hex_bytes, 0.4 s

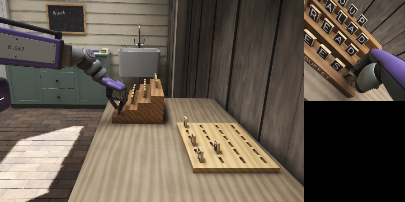R -130 318 979, 7 100 -2, 99 -7 13, 4, tips 14 38 122, 22 58 122, 3 57 123, -9 31 78, -18 32 70. Base. Camera 382, 1 29 96, 100 -3 0

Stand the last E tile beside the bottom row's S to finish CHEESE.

800800800800800800D797E073080B7F78808167F887E817800800800800800800800800800
